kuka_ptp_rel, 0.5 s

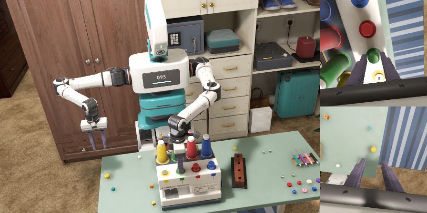R joints 108 85 -106 124 -88 91 -141, 342 -376 232, 0 0 -100, 0 -100 0, 45. L joints 91 1 -91 49 -89 90 -47, 578 19 227, 0 0 -100, 100 -8 0, 38. Torso joints 394. Base. Camera 1663 -105 1270, -84 5 -54, 11 99 -9

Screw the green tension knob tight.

L: PTP_REL {A1 0.13, A2 -0.03, A3 -0.24, A4 -0.08, A5 0.26, A6 -0.23, A7 59.75}
